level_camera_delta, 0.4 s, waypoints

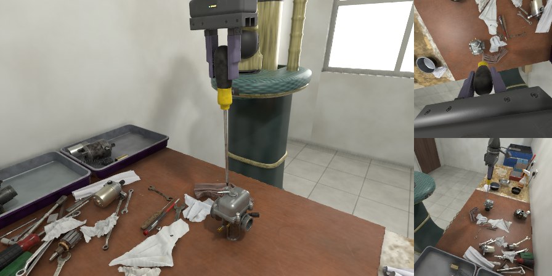R 28 75 466, 3 100 -1, -77 3 64, 33. Camera 437, -1 41 91, 100 3 0

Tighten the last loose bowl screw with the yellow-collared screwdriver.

R505473491499445502490
